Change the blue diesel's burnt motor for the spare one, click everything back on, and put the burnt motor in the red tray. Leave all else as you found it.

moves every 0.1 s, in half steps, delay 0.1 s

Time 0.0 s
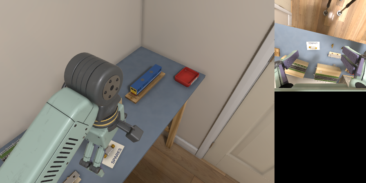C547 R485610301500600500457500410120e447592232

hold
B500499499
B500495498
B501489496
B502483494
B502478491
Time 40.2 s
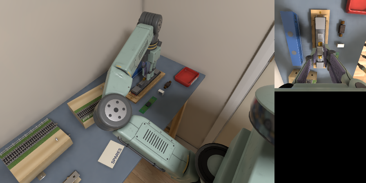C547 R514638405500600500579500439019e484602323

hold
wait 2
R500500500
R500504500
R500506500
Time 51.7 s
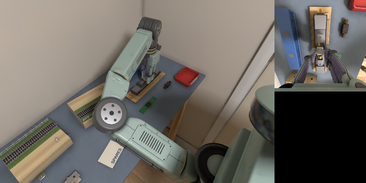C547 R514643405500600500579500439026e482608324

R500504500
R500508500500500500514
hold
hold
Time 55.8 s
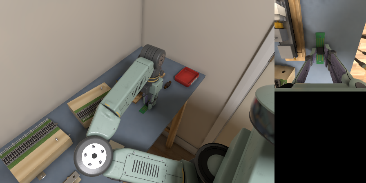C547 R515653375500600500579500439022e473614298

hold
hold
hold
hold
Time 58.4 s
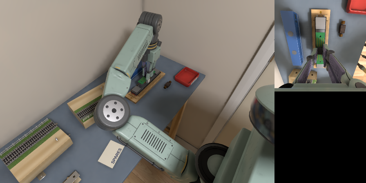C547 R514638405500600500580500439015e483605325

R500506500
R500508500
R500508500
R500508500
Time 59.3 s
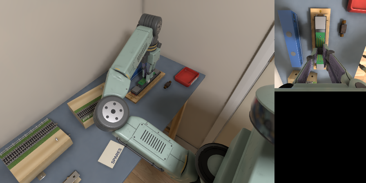C547 R514640405500600500579500439015e483606325

R500522500
R500526500500500500500
R500528500
hold
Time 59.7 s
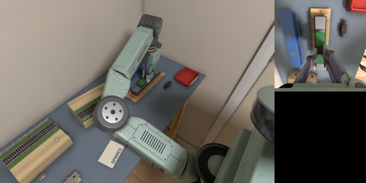C547 R514640405499600501579501439015e483606324

R500518500
R500508500
R500500500
R500496500
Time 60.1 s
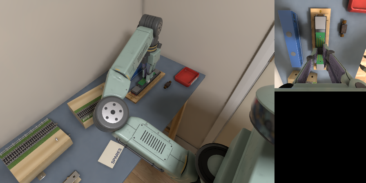C547 R514640405500600500579501439015e483606324

R500494500
R500492500
hold
hold
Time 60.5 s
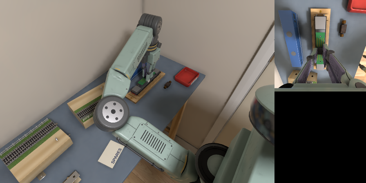C547 R514639405500600500579500439015e483606325

hold
R500502500
R500508500500500500510
R500506500500500500507
hold
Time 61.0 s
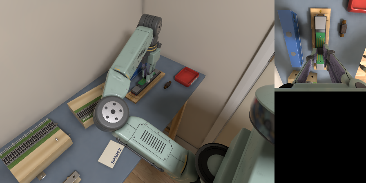C547 R514640405500600500579500439022e483606325

R500502500
R500500500
R500494500
R500484500
R500478498
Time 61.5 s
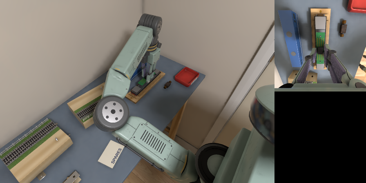C547 R514639405500600500579500439022e483605325

R500480500500500500508
R493488507
R485496516500500500516
R469500529
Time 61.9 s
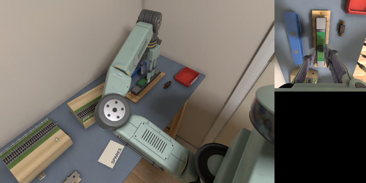C547 R512636406500600500579500439037e484604326

R457500544500500500511
R445500552
R443502556500500500513
R450512549
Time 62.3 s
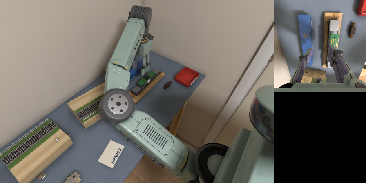C547 R502636416501600499579499439051e487606333

R463520539
R476522526502500502500
R483516516
R493510507
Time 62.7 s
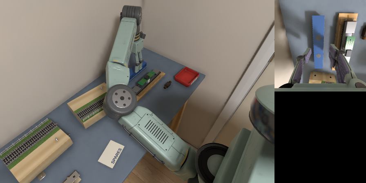C547 R496640422500600500579500439056e488608338

hold
R500500500
hold
hold
hold
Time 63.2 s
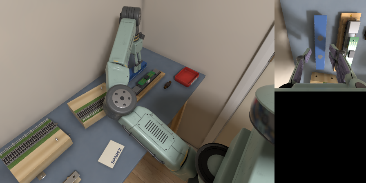C547 R496640423500600500579500439056e488609338

R500506500
R498512500
R498524502
R500532502
R500538500
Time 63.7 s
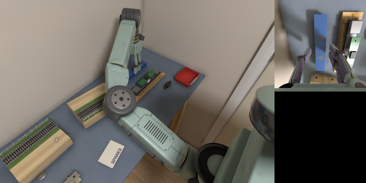C547 R496644423500600500579500439056e487611337

R500536498
R498532500
R500526500
R500516500
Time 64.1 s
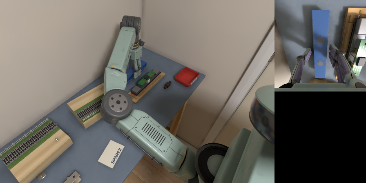C547 R495651423500600500579500439056e485614336

R500508500
hold
R500500500500500500475
hold
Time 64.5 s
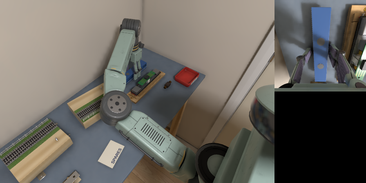C547 R496652423500600500579500439056e485614336

hold
hold
hold
hold
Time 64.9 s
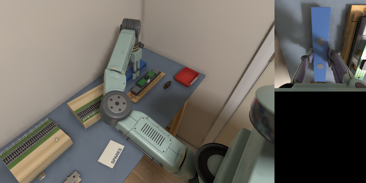C547 R496652423500600500579500439037e485614336

hold
R500500500500500500492
hold
R500492500
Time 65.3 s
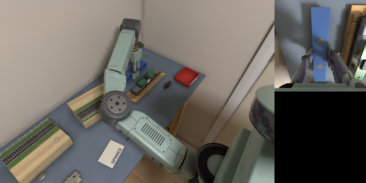C547 R496652423500600500579500439036e485614336

R502480498
R509460493
R516446486
R529438470
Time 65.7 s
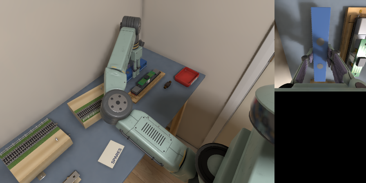C547 R497647422500600500579500439036e486611336

R543440456
R553452446
R557470444
R548492451
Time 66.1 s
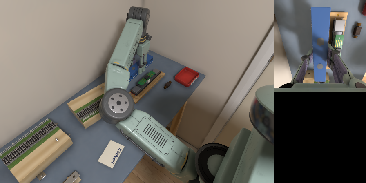C547 R506636413499600501579501439036e486605329

R539504462
R526508474
R517508484
R507504493
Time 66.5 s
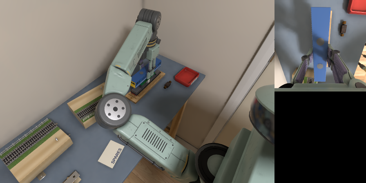C547 R513636405499600500579500439036e484604325

hold
hold
hold
R500502500
R500504500500498500500
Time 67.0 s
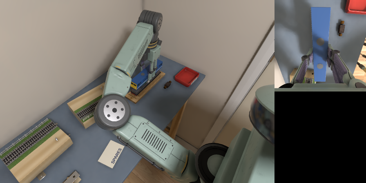C547 R514637405500600500579500439036e484604325

R500508500
R500510500
R498510500
R498510500
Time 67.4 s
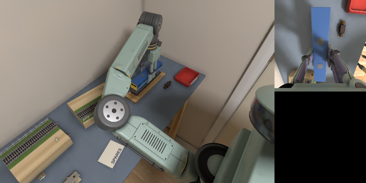C547 R514638405500600500580500439036e483605324

R500510500
R500510500
R500510500
R500510500
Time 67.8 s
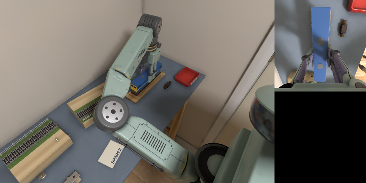C547 R514641405500600500580500439036e483606324

R500510500
R500510500
R500510500
R500510500
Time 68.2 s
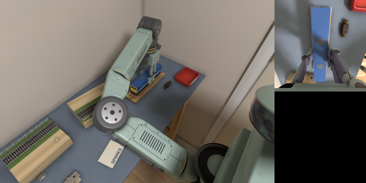C547 R514643405500600500580500439036e482607324

R500510500
R500510500
hold
hold
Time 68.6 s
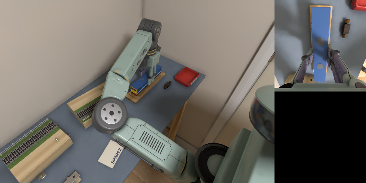C547 R514645405500600500580500439036e482608324

hold
R500510500
R500518500
R500526500
R500532500
R500534500
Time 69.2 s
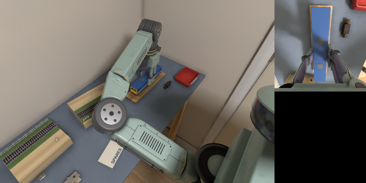C547 R514645405500600500580501439036e481608324

hold
R500522500
R500510500
R500502500
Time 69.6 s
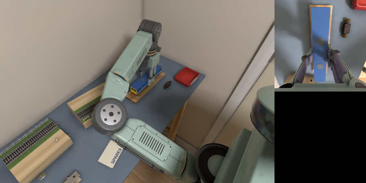C547 R514645405500600501579501439036e482608324

R500494500
R500492500
hold
hold
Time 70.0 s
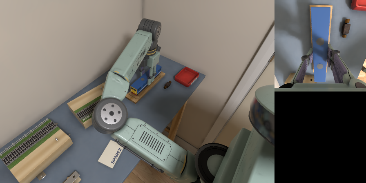C547 R514644405500600500580500439036e482607324

hold
R500502500
R500506500500500500519e496510501
hold
hold
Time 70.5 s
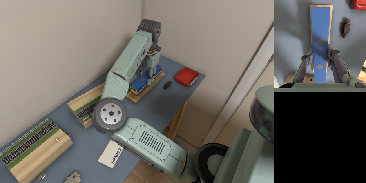C547 R514645405500600500580500439039e481609324

hold
hold
R500502500
R500500500
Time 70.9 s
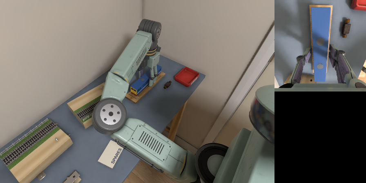C547 R514645405500600500580500439055e481609324

R500492500
R500480500
R500462500
R500450500
R502456500
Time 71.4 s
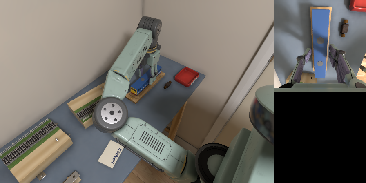C547 R513639405500600500580500439055e483605325

R504472501500500500494
R510488500
R520496499500500500490
R542500501
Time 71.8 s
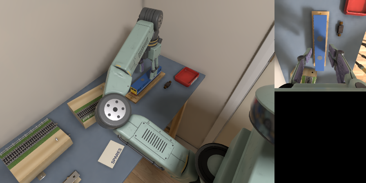C547 R515634405500600500580500439047e485603326

R565500500500500500493
R581500501
R585502501500502500493
R571508501
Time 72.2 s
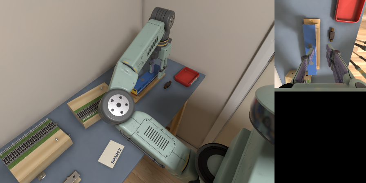C547 R529634405500600500579500439037e489601330

R555516499
R536530500
R522540500
R510542502
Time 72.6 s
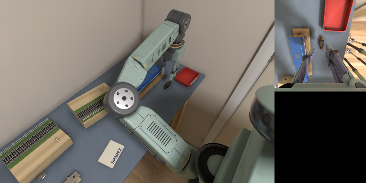C547 R539639405499600500579500439034e490602333

R504534501
R500524500
R500514500
R500506500
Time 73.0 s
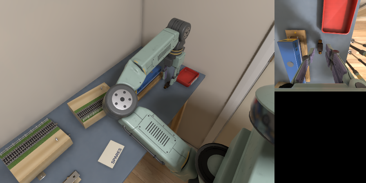C547 R540645405500600500579500439034e489604334

hold
hold
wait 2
R498506500
R498516500
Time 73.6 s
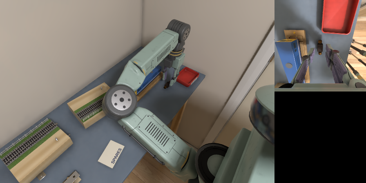C547 R540646405500600500579500439034e488604334

R498526500
R500528500
R500522500
R500512500500498500481
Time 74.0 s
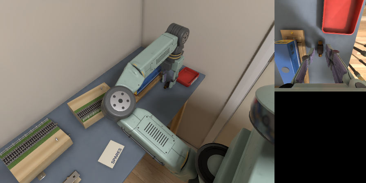C547 R540651405500600500579500439034e487606334

hold
hold
hold
hold
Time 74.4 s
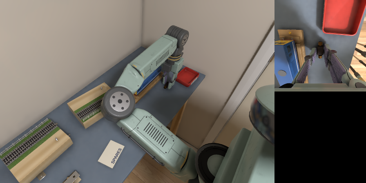C547 R540651405500600500580500439020e487606334

hold
R500500500500502500494
hold
R500498500
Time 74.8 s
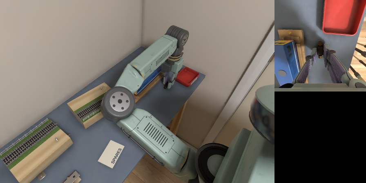C547 R540651405500600500579500439019e487606334

R504492503500506500500
R510484504500514500500
R519468509500528500500
R526458514500542500500
